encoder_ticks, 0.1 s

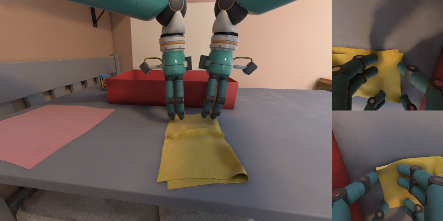R joints 114 42 -93 77 -74 71 56, 564 -49 823, -4 11 -99, -100 0 5, 30, tips 0 -24 146, 12 23 147, -12 23 146. L joints 109 41 -83 79 -82 77 60, 550 33 821, -5 -10 -99, 100 0 -5, 30, tips 0 24 146, 12 -23 146, -12 -23 147. Torso joints 402. Base. Head 8 22. Camera 190 13 967, 92 13 -37, 14 -99 0
3347,2529,994,2927,1201,2851,2685,30,0,-24,146,12,23,147,-12,23,146,3284,2509,1105,2946,1114,2922,2736,30,0,24,146,12,-23,146,-12,-23,147,402,0,0,2048,2138,2298

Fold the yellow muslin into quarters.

3346,2529,993,2927,1201,2850,2686,30,0,-24,146,12,23,147,-12,23,146,3284,2509,1105,2946,1114,2922,2736,31,0,24,146,12,-23,147,-12,-23,147,402,0,0,2048,2138,2298
